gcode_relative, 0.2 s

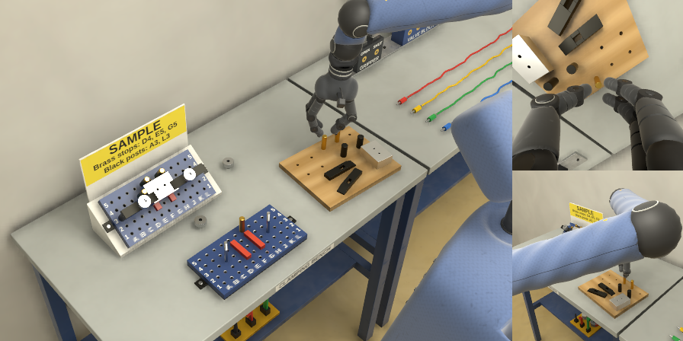R 734 -254 955, 5 8 -100, 61 78 10, 19, tips 0 -22 177, 15 20 178, -15 20 178. Base. Camera -259 766 2155, 57 -44 -70, -61 -79 1

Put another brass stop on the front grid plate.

G91 G1 X0.7 Y0.5 Z-14.4 A0.0 B0.0 C0.0 S18.9
